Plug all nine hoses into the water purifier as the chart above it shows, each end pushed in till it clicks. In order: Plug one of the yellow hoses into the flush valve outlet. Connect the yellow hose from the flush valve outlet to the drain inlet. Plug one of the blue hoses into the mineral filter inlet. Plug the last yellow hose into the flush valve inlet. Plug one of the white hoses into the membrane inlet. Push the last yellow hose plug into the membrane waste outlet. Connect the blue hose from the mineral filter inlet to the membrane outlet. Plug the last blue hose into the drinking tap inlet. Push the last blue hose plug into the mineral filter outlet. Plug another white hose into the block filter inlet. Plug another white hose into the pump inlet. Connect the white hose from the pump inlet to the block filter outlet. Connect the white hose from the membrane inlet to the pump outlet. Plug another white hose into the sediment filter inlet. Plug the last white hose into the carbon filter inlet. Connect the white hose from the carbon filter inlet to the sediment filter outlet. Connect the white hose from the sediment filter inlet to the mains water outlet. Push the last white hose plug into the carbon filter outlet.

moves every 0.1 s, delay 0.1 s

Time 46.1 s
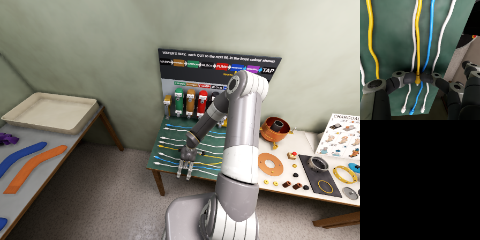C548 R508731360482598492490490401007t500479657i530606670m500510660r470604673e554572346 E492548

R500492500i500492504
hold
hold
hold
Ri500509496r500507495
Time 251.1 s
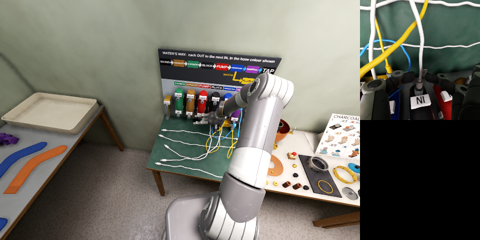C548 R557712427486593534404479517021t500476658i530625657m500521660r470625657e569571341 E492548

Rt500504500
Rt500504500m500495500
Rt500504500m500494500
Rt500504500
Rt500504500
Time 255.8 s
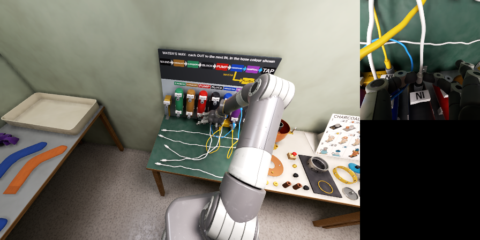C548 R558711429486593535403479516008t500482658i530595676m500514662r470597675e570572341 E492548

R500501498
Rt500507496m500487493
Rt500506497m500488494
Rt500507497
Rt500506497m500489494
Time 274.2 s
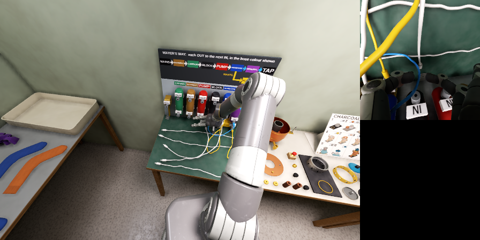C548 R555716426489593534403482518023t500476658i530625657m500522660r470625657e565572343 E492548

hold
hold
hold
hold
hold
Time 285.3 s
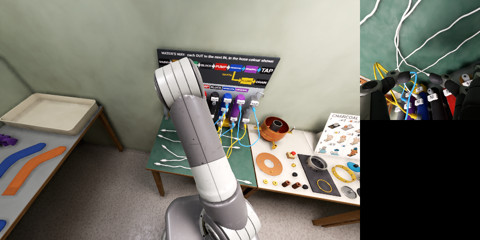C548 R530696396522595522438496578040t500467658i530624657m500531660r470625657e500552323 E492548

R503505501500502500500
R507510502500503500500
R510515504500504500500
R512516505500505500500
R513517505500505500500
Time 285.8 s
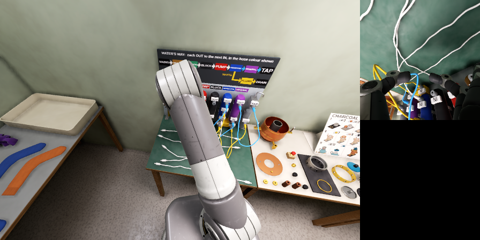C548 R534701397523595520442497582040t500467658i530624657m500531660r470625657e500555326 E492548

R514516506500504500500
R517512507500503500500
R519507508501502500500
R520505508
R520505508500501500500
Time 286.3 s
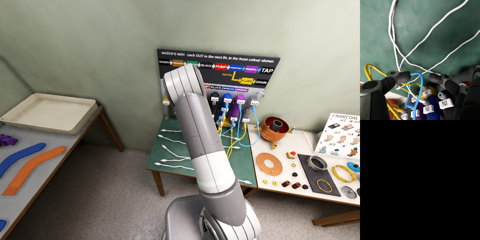C548 R543707401524595519448496585040t500467658i530624657m500531660r470625657e503561334 E492548

R515504507
R510503504
R505501502
R502500501
hold
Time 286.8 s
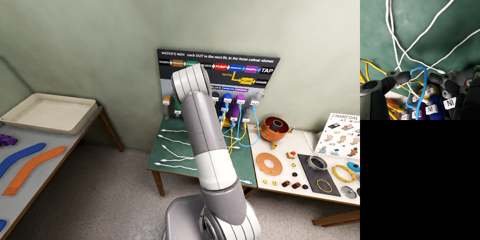C548 R549709404524595519448497585040t500467658i530624657m500531660r470625657e508563338 E492548

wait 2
Rt500506500m500495500
hold
Rm500495500
Rt500503500m500495500
Rt500502500m500495500
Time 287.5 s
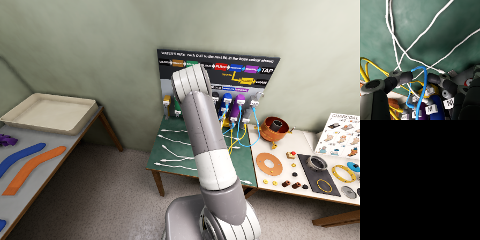C548 R549709404524595519448497585030t500472658i530624657m500525660r470625657e508563338 E492548

Rt500503500m500495500
Rt500503500m500495500
Rt500504500m500495500
Rt500504500m500495500
Rt500504500m500495500
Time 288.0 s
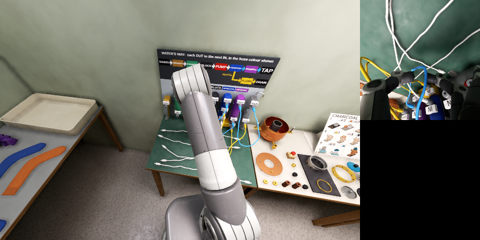C548 R549709404524595519448497585018t500476658i530624657m500518660r470625657e508563338 E492548

Rt500504499m500495500
Rt500504499m500495500
Rt500505499m500495500
Rm500495500
Rt500504500m500495500
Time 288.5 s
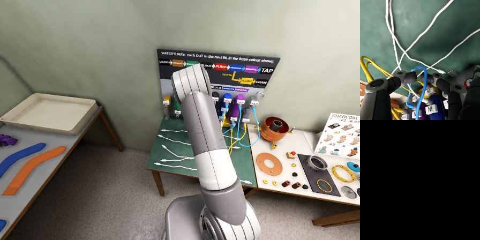C548 R549709404524595519448497585005t500482658i530624657m500510660r470625657e508563338 E492548

Rt500504500m500495500
Rt500505500m500495500
Rt500505500m500496500
R502498496500497500500t500505500
R505496489500493500500t500505499
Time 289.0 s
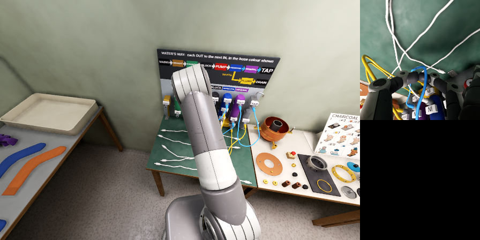C548 R549709404524595519448497585000t500486659i530624657m500506661r470625657e508563338 E492548

R509494482500489500500t500506499
R513492477500484500500t500506499
R516491475500482500500t500506499
R519491476500483501500t500507498
R521492478500483501500t500506495i500498502m500488493r500497502
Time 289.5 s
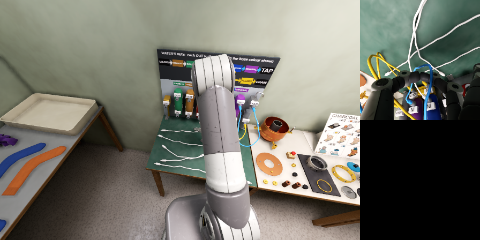C548 R555705393519595525427497568000t500489660i530624657m500508663r470625657e521554333 E492548

R523492479500483500500t500513490i500493506m500477484r500494505
R523492481500484500500t500519485i500493506m500467474r500493506
R522493483500485500500t500521484i500492506m500466472r500492506
R522495486499486501500i500492506r500492506
R523496489499487501500t500520485i500492506r500492506
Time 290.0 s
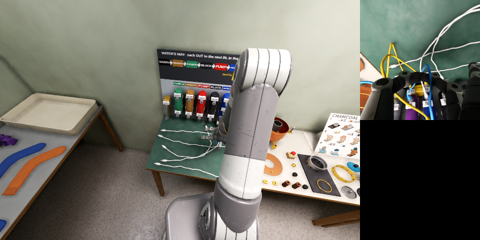C548 R567701382511595530409497542000t500491658i530616664m500507661r470616664e545546324 E492548

R524497491500487501500i500492505r500492505
R523497492500487500500i500492505r500492505
R524497492500487500500i500492505r500492505
R523497493500488501500i500492505r500492505e538503478
R520497494500490501500i500493504r500492504
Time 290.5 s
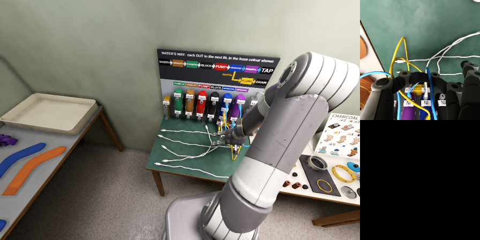C548 R580699378503595531402497518000t500491658i530604672m500507661r470604672e568545314 E492548

R515498496500492500500i500496502r500493504
R508499498500495500500r500494503
Ri500499500
R501500500i500498500
Ri500498501r500499500
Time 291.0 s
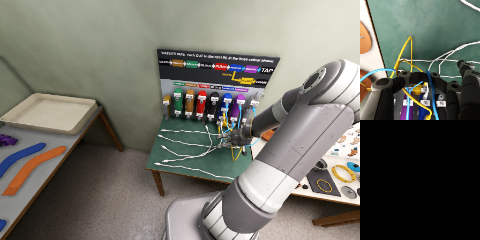C548 R585698376499595530400497508000t500491658i530598675m500507661r470595676e578546308 E492548

Ri500497501
hold
hold
hold
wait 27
R509501500500498503500
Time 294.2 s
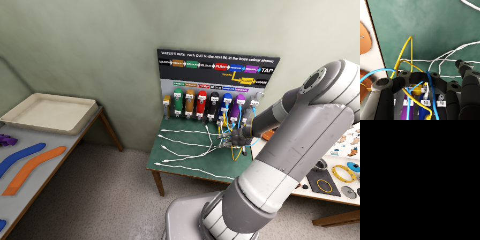C548 R585698376499595531400497508000t500491658i530594676m500507661r470594676e578546308 E492548

R519502500501497506500
R526503500501497507500
R523503500501497507500
R513501500
R505500499500499502500
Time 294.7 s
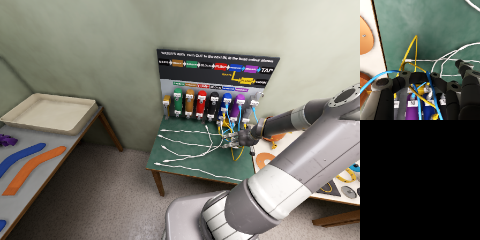C548 R594699377489595531401488504000t500491658i530594676m500507661r470594676e594553299 E492548

hold
hold
hold
hold
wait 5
R500501500500500502500t500518486i500501500m500468474r500501499
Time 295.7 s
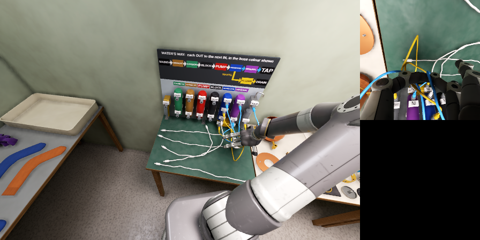C548 R595699377487594531401486503000t500491658i530594676m500507661r470594676e596554297 E492548

R500501500500500504500t500505496i500511495m500484489r500511495
R501501501500499506500t500483504i500517491m500514503r500517491
R501501501500499508500t500471507i500521487m500532506r500521487
R500502501499500509500t500474505i500516489m500536506r500519487
R500502502499500509500t500481503i500514489m500531503r500514490
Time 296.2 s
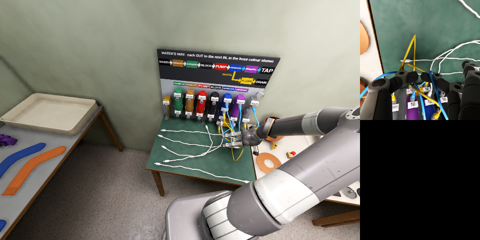C548 R595700377479593530403478503016t500479661i530611668m500518664r470610668e602559294 E492548

R500501503500500508500m500520500r500508493
R500500502500500508500
R499500501500499509500m500505500r500503497
R498499502500499509500m500499500
R497499502500500509500t500499500m500497501
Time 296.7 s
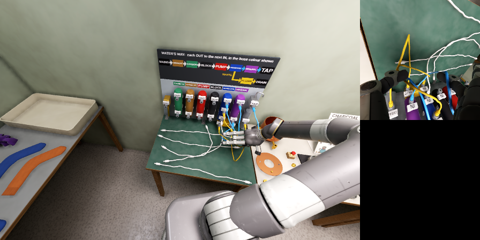C548 R595700378465589529407462503067t500460665i530624657m500551667r470621661e611568290 E492548

R496498502500500508500t500499500m500495501
R496498502500500506500t500499500m500494501
R497498501500500505500m500494500
Rm500494500
hold
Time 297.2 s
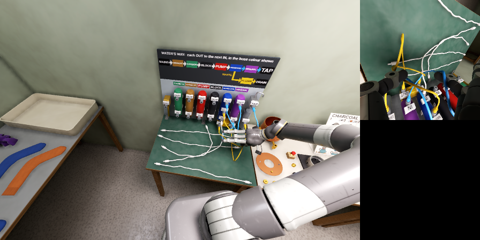C548 R593699379453584528413451503061t500459665i530624657m500543668r470623659e616574287 E492548

Rm500497500
Rm500498499
hold
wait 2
R501500500t500492510m500510512
R502499500t500484511m500520513
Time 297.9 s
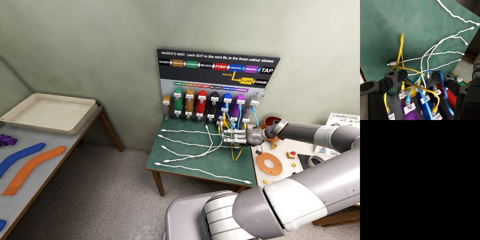C548 R593699379453583529413450503057t500458666i530624657m500538667r470623659e616574287 E492548

R503499499500500499500t500475509m500532510
R503498499t500479503m500531502
R503498499500500499500m500524499
R504498500500500499500t500493499m500515497
R504498499500500499500m500507498
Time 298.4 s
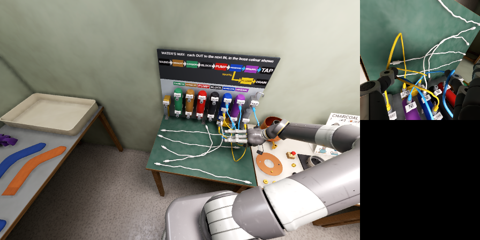C548 R594698379454584529413452503122t500431676i530624657m500576680r470623659e616573287 E492548

R504498499500500499500m500502498
R503497499m500498499
R502496500500500499500t500500501m500496499
R501496500t500501500m500495499
R500496500m500495499
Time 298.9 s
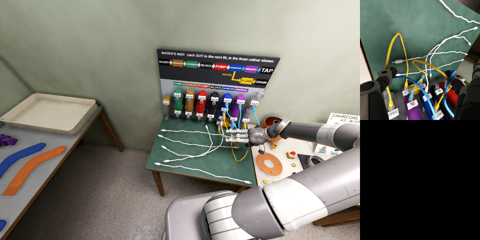C548 R596697379456585529411454503121t500430676i530624657m500574678r470623659e615572286 E492548

R501495500500500499500m500496499
R501495500m500497500
R499495500m500498500
R499496499500499499500
R500496499m500499500
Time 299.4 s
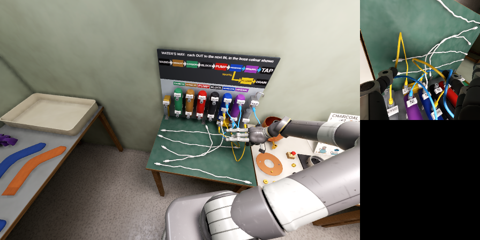C548 R596694379458586529411455503112t500431676i530624657m500567678r470623659e613569286 E492548

R500495500
R500496500500500500500
R500497500m500501500
hold
Rm500502500
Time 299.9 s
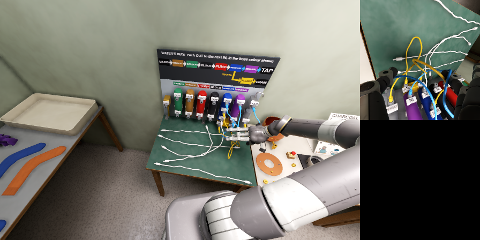C548 R596693379459586528410456503111t500431676i530624657m500565678r470623659e612567286 E492548

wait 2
Rm500502500
hold
R499499500500502500500
R498498501500505500500m500502500
R495496502500508500500
R494495504500511500500
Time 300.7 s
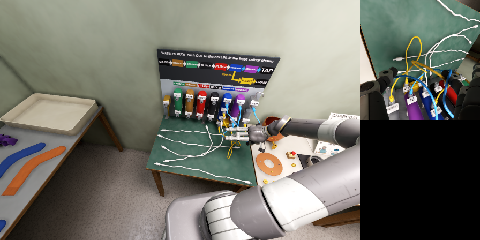C548 R596692379460587530410456506112t500431676i530624657m500567678r470623659e611566286 E492548

R492492504500511500500
R491489504501509500500m500499500
R491485503501507500500
R491482502500504500500
R491481503500502500500
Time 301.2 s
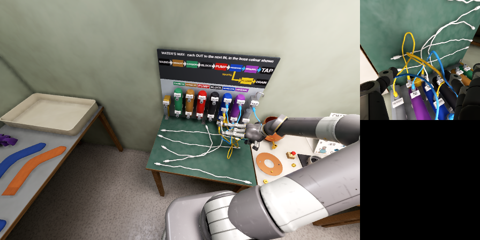C548 R592687381466586537413456522112t500432676i530624657m500567678r470623659e606559285 E492548

R491480503500501500500
R493480501500500499500
R494480500499499498500
R495479499499498497500
R495479499499498497500t500499501
